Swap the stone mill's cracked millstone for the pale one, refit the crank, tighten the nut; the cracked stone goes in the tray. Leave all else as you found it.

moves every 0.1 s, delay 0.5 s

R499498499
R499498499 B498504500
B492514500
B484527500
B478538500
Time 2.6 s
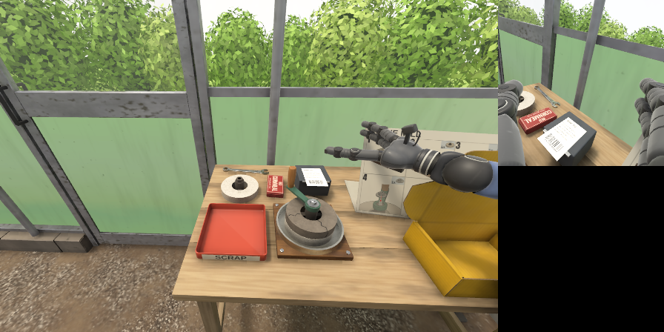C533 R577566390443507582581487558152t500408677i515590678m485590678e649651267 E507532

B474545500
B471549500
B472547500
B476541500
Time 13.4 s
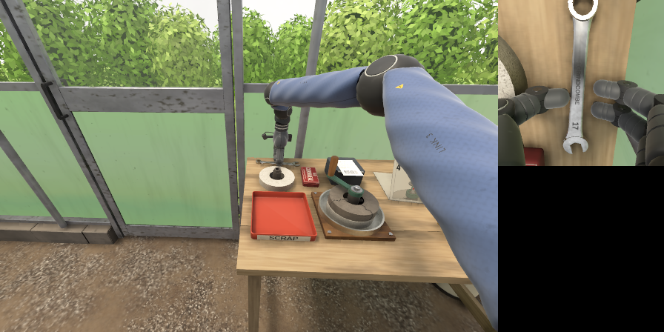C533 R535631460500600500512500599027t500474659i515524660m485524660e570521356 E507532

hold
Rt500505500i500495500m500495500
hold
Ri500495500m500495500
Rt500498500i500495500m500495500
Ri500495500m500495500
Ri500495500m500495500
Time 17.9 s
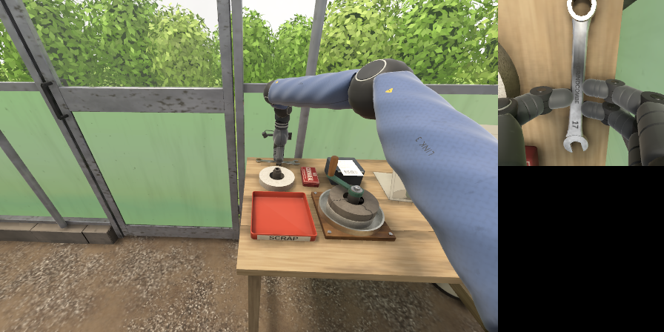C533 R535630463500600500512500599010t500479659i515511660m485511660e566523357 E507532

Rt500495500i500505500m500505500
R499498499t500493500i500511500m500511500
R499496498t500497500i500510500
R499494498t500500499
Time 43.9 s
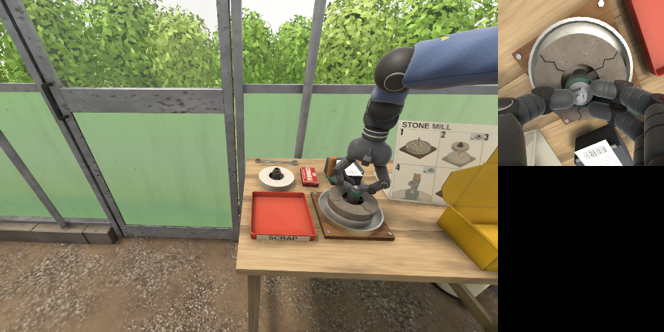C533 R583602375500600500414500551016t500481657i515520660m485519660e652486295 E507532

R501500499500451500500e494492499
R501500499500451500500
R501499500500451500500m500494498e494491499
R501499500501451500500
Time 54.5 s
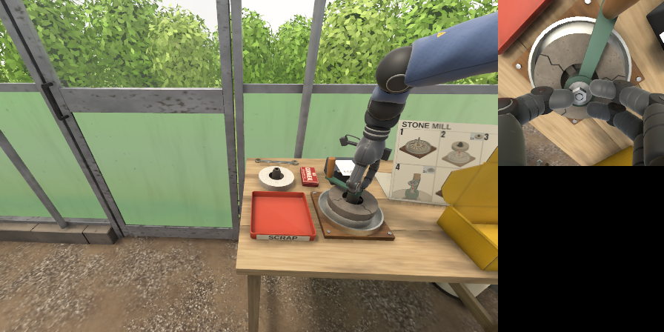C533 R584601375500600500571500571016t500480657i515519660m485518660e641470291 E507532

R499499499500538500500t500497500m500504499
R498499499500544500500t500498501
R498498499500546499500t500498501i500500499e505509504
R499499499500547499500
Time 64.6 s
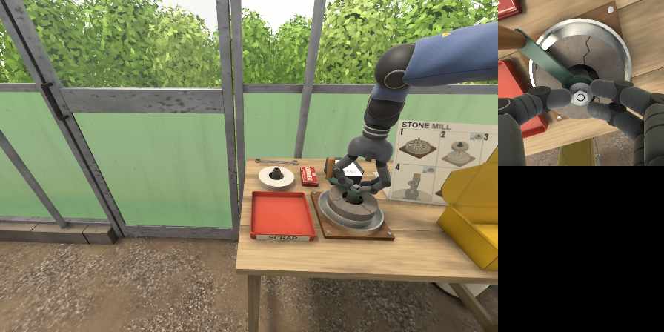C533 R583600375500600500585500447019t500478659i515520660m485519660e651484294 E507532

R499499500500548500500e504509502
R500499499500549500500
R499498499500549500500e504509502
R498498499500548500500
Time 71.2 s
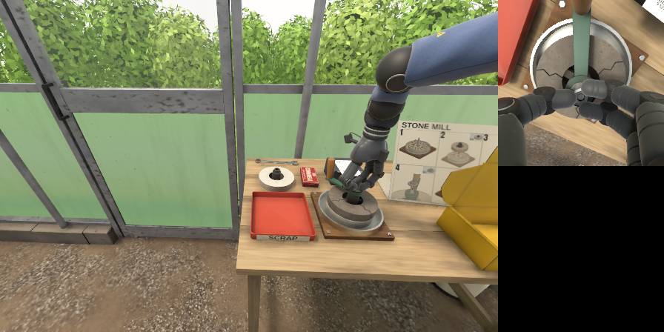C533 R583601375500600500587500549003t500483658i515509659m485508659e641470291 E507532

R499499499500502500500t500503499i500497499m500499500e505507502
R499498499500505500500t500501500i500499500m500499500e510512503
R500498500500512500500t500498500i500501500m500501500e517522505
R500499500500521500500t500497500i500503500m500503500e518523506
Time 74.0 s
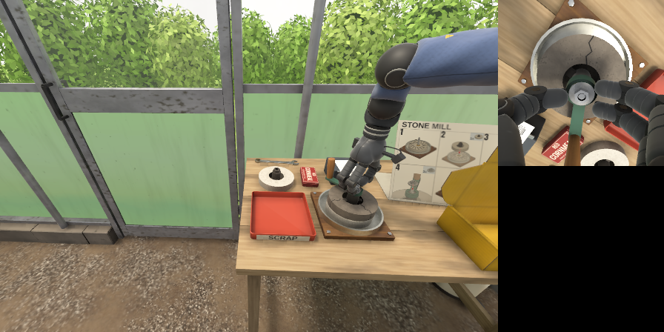C533 R583600375500600500410500456030t500473659i515525660m485526660e654491296 E507532

R498500499500548499500e503508502
R498500499501547500500
R499499499501546500500e504508500
R499499499500545500500e498494498
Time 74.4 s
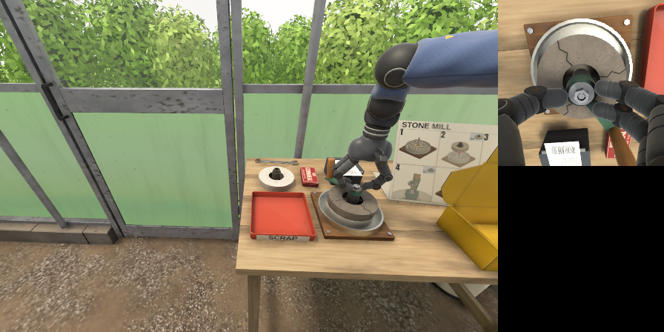C533 R583601375500600500404500527030t500473659i515525660m485526660e656494297 E507532

R499499499500545500500e497491498
R499498499500544499500
R499500499500529500500
R499500500t500502499
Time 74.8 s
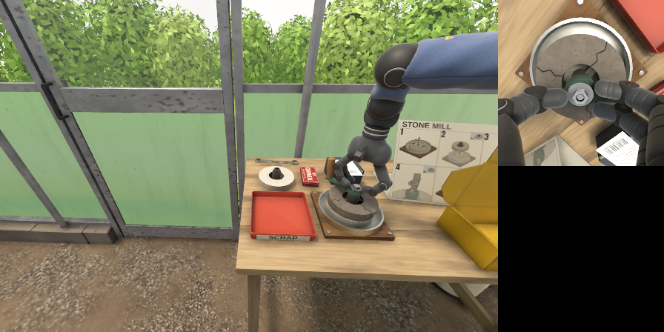C533 R583601375500600500445500584030t500473659i515525660m485526660e657497297 E507532

hold
hold
Rt500502499i500497500m500497500
Ri500495500m500495500
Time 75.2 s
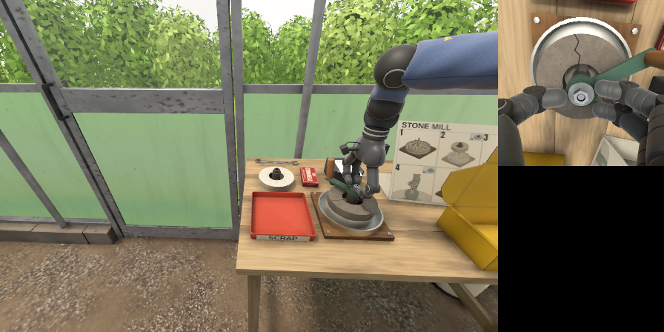C533 R583601375500600500501500600032t500472659i515525660m485526660e656495297 E507532

Rt500501499m500495500
Ri500495500m500495500
Ri500495500m500495500
Ri500495500m500495500
Ri500495501m500495500
Rt500504499i500500499m500499499
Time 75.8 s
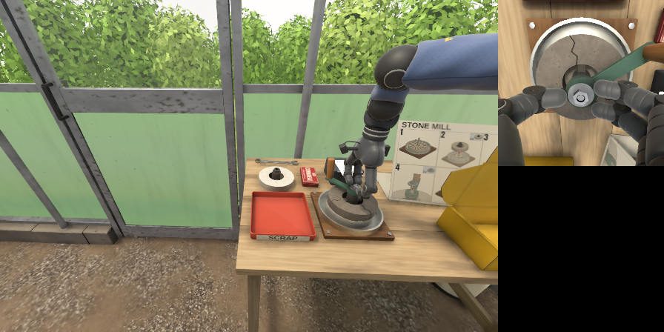C533 R583601375499600500511501599030t500471659i515523660m485524660e657496297 E507532

Rt500506498i500499499m500498499
hold
Rm500498499
hold
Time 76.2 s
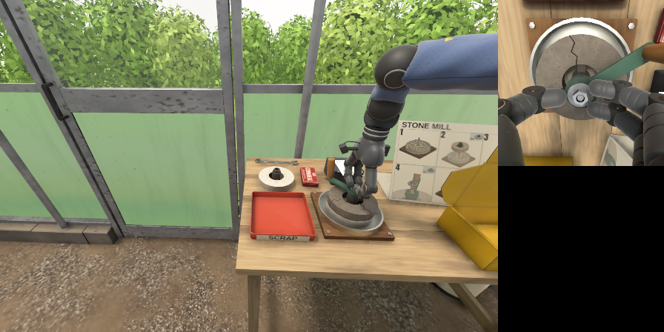C533 R583601375499600500510500599025t500471659i515518660m485518660e656496297 E507532

hold
Ri500498499
hold
hold
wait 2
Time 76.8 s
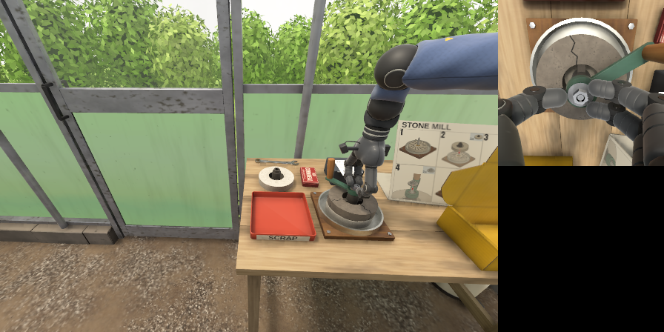C533 R583601375499600500510500599024t500471659i515518660m485518660e657496297 E507532

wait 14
Rm500499500
hold
hold
hold
hold
hold
hold
Rt500505497
hold
hold
hold
hold
hold
hold
hold
hold
hold
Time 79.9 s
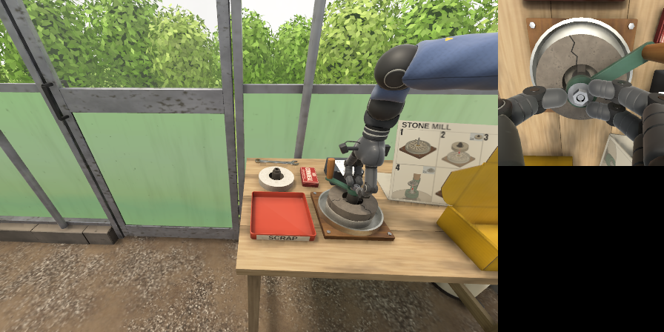C533 R583601375500600500510500599024t500472659i515518660m485518660e657496297 E507532

hold
R499499499500498500500
R499499499500482500500e498497499
R499499500500463500500
R498499500500454500500t500505498e498495499
R499499499500452500500
R499499499500452500500t500505499i500496499m500498500e498495499
R499499499500452500500m500497499
R499499499500452500500t500504499e497494498
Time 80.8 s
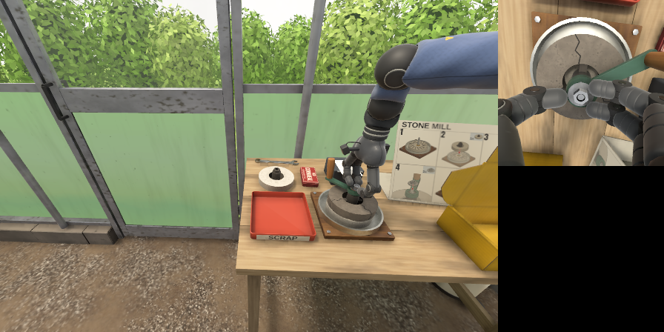C533 R583601375500600500491500600023t500472659i515519660m485518660e656495297 E507532

R499499499500452500500t500505498i500495498m500496498
R499499499500451500500i500494498m500495498e497494499
R499499499500452500500t500506498
R499499499500452500500e497494498
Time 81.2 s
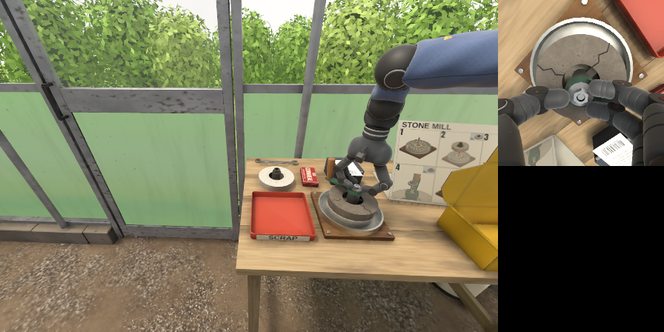C533 R583601375500600500428500569020t500475658i515518660m485517660e655493296 E507532

R500499499500452500500
R500499499500452500500e497494498
R500499499500452500500
R500499499500453500500e497494498
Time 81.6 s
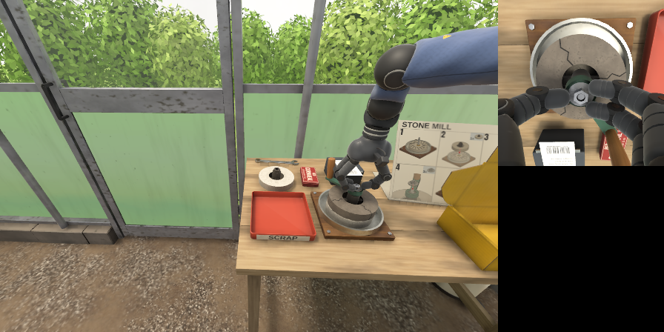C533 R583601375500600500400500503020t500475658i515518660m485517660e653489295 E507532

R500499499500452500500t500507497i500492497m500493497
R500499499500451500500e497494498
R500499499500452500500
R500499499499452500500e495493499
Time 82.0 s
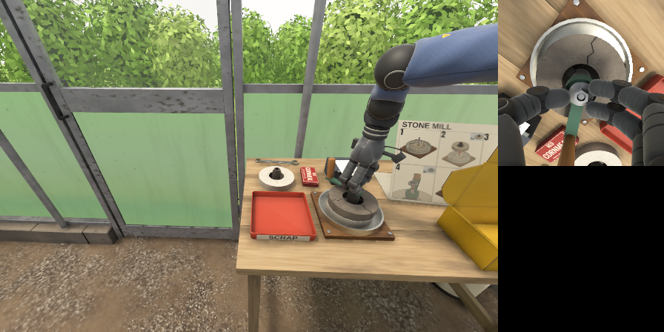C533 R583601375500600500423500436020t500475658i515518661m485517660e651486295 E507532

R500499500499452500500
R500499500500452500500e495492498
R500499500500452501500
R500499500500452501500e495492498
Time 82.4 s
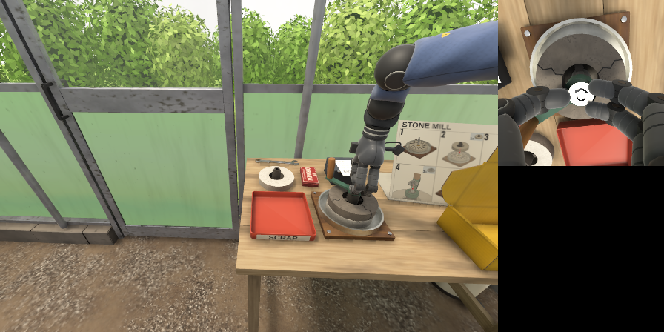C533 R583601375500600500486500401020t500475659i515518661m485517661e650482294 E507532

R500499500500452500500
R500499500500452500500
R499499500500452500500e493492499
R499499500500452500500
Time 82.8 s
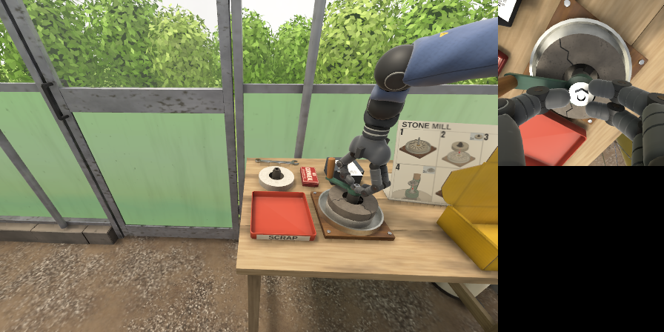C533 R583601375500600500555500416019t500475659i515518661m485517661e647478293 E507532

R499498500500452500500t500506498i500495498m500495498
R499499499500452500500t500504499i500496499m500496499e492491499
R499499499500452500500
R498498499500457500500
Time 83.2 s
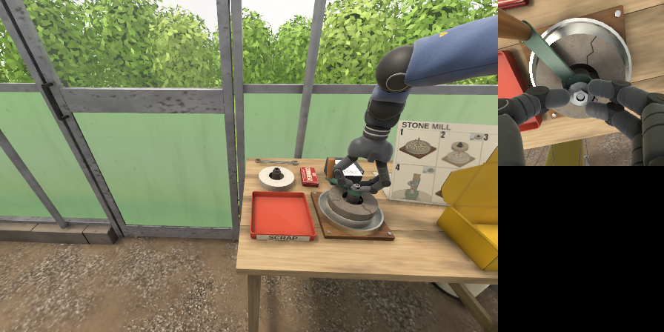C533 R583601375500600500597500474019t500475659i515517660m485516660e645475292 E507532

R499497499500474500500
R499496499e503505502
Re505507503
R499498499500500500500m500497498
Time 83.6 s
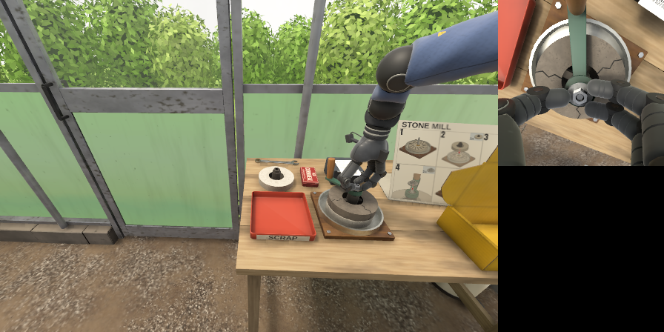C533 R583601375500600500589500545018t500475659i515516660m485516660e641470291 E507532

hold
hold
R499492500e506508501
R498485497500502500500e513514499
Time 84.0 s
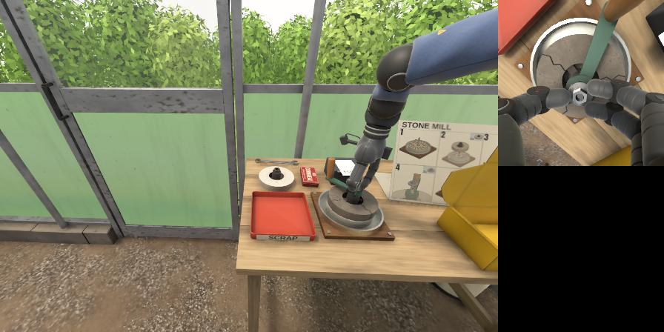C533 R583600375500600500571500571018t500475660i515516661m485516661e640468290 E507532

R497484486500507500500e523520494
R496485472500513500500e525517487
R496487459500520499500
R494491452500524499500
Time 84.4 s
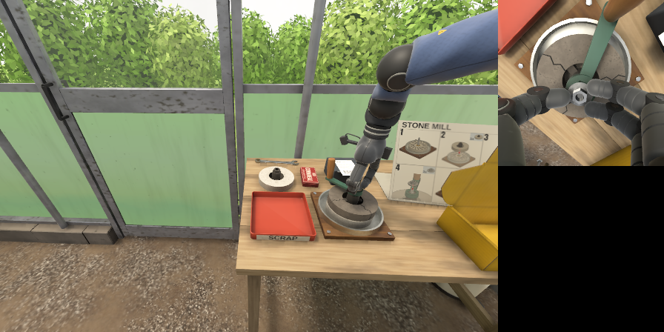C533 R583600375500600500570500571018t500475660i515516661m485516661e640469290 E507532

R493500450499525500500
R494512453499524500500e520512483
R496528462499520500500e516516493
R496540471499515500500e513521504
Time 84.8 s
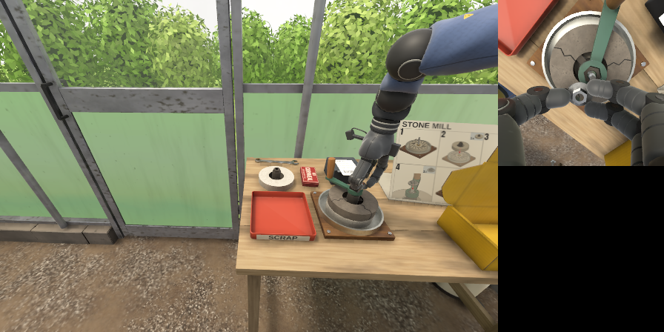C533 R582593367500600501580500560018t500475660i515516661m485515661e648474286 E507532

R496545477499511501500e511525510
R496543479499510500500e513525511
R497539482500508500500e516535513
R498534487500505500500e518539512
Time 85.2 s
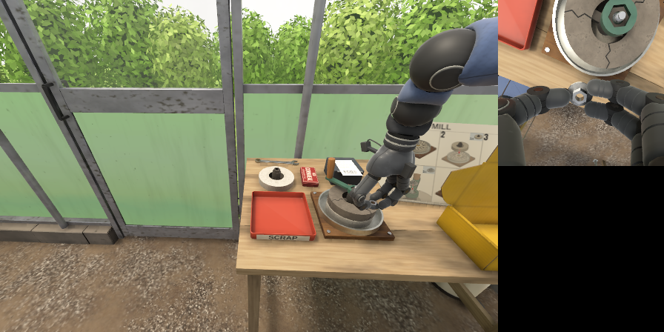C533 R580596347500600501596499528018t500475660i515516661m485515661e657478276 E507532

R499530492500503500500e515537511
R498525495500502500500e513534510
R498518497
R499513499
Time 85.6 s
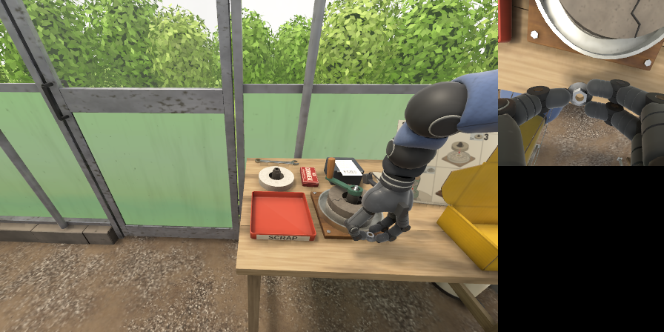C533 R579616337500600500599500511018t500475660i515516661m485515661e661486280 E507532

R499506499
hold
hold
R499499500t500504498
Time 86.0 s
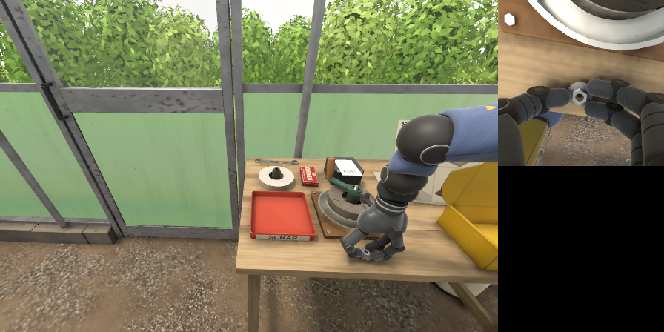C533 R579628334500600499600500506018t500475660i515516661m485515661e666501286 E507532

Rt500502499i500500499m500501499
Rt500498500i500507499m500507499
R499497499t500495501i500510500m500510500
R499488499t500494501i500511500m500512500
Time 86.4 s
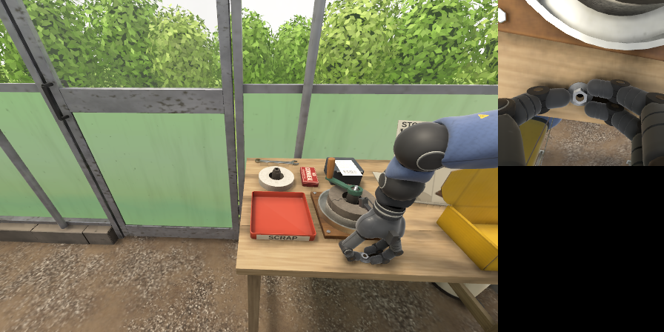C533 R579631334500600500600500506018t500476659i515516661m485516661e667504288 E507532

R499478500t500496499m500508500
R498466503502500500500i500503500m500504500
R498457507504500500500t500500499m500501500e502482480
R497452512505500500500e501479479
R496451518507499501500e500483480
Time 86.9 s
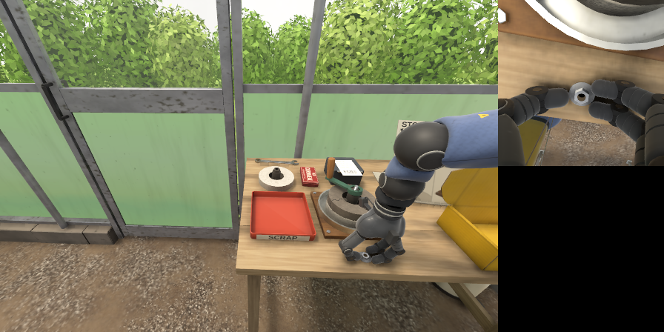C533 R579630334500600500600500506028t500473659i515523660m485523660e667504287 E507532

R495454525510499501500e502488482
R494460532514499501500e502492486
R493469538517498501500e502498491
R492475544519498501500e504503495
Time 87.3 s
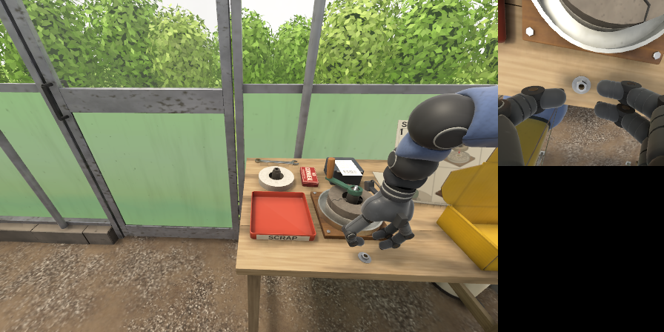C533 R579615337500600504600500506035t500470658i515528660m485528660e667498281 E507532

R492480547521498501500e505507498
R491483546522498501500e505510501
R491483546522498501500e506512502
R491483546522498501500e506514504
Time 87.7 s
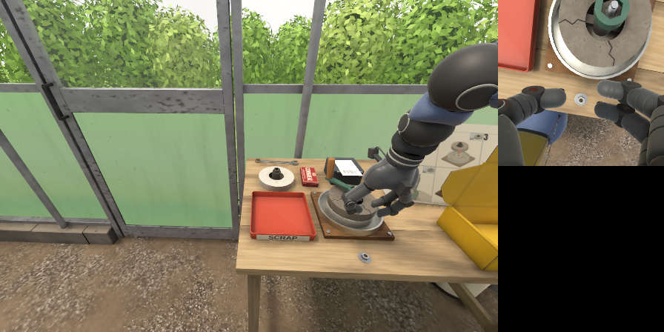C533 R577596349498598521600500508035t500470658i515528660m485528660e667491274 E507532

R492485540519498501500e506515504
R494488534517499500500e506515505
R495491525513499500500e505514504
R496494517509499500500e505512502
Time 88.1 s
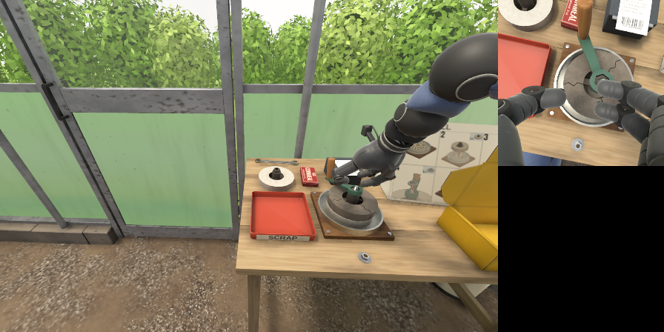C533 R574588370496587548599499511035t500470658i515528660m485528660e667491274 E507532

R497496508505500500500e506509500
Re505507498
R499499499501500500500
hold
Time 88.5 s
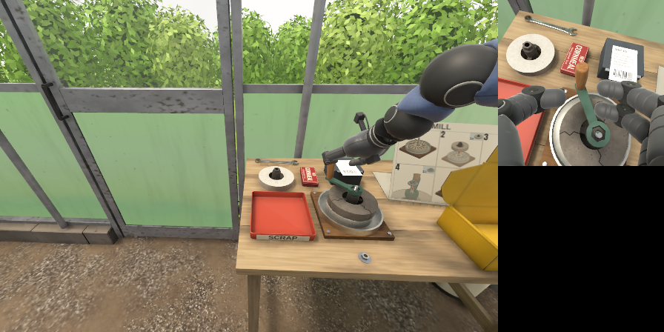C533 R571581388495573569599496512035t500470658i515528660m485528660e667495277 E507532

hold
hold
R498507503497500499500
R497516507494501497500
